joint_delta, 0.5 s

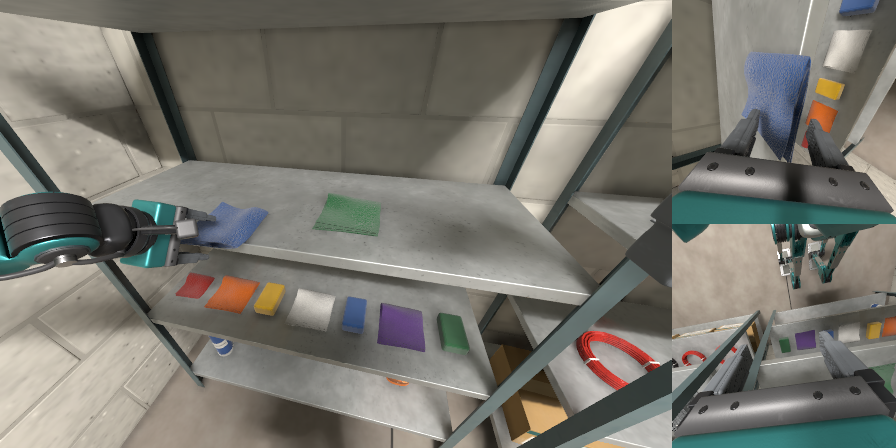R joints 134 55 -84 122 136 -109 77, 260 -200 1145, 0 0 -100, 0 100 0, 94. L joints 104 100 -107 141 -132 55 -37, 413 350 963, 77 0 -64, -64 1 -77, 66. Torso joints 141. Camera 126 19 1234, 81 17 -57, 21 -98 0

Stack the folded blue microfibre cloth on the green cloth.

R498501499502498502500500 L556522407513396462545500 T501
